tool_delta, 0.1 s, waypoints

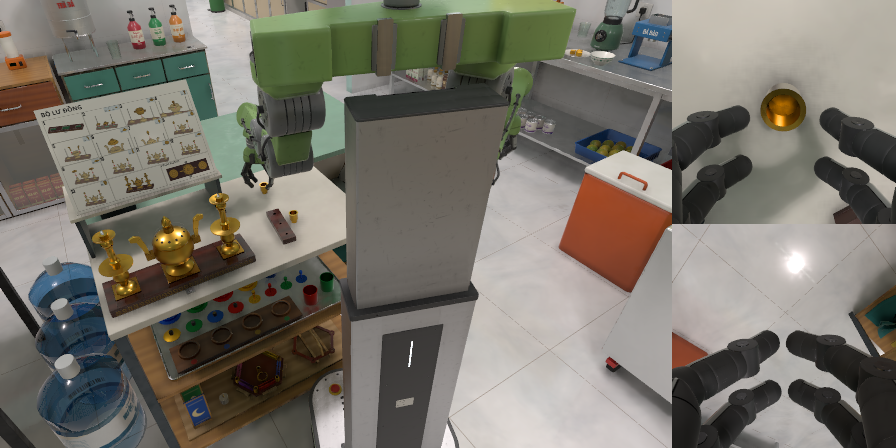R 493 696 1267, 5 97 24, -97 0 23, 3, tips 19 -10 146, 18 10 146, -18 10 147, -18 -10 147. L -288 845 1352, 0 100 0, 97 0 -24, 44, tips 19 30 146, 18 -30 147, -18 -29 147, -18 29 146. Base. Camera 901, -2 61 79, 100 3 0

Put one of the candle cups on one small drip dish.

R500500500500500500501t500500500i500500500m500500500r500500500 L500500520501499499501t499501500i500500500m500500500r500501500 B500500500
